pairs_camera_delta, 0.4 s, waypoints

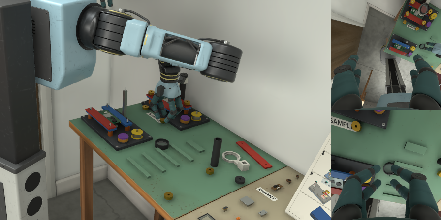R 1 20 1417, -8 89 45, 80 33 -50, 20, tips 19 -18 131, 19 18 131, -19 18 131, -19 -18 131. L -256 -383 1430, -8 89 45, 86 29 -42, 112, tips 19 66 131, 19 -66 131, -19 -66 131, -19 66 131. Base. Camera 759, 8 -89 -45

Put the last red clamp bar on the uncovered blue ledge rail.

R: position x=+99 y=+21 z=-18 rotation rx=-3.3 ry=+34.2 rz=+17.3 grip=+1 thumb thumb_x=+0 thumb_y=+0 thumb_z=+0 index index_x=+0 index_y=+0 index_z=+0 middle middle_x=+0 middle_y=+1 middle_z=+0 ring ring_x=+0 ring_y=+0 ring_z=+0 | L: position x=+0 y=+0 z=+0 | base forward=+0 left=+0 turn_left=+0.0
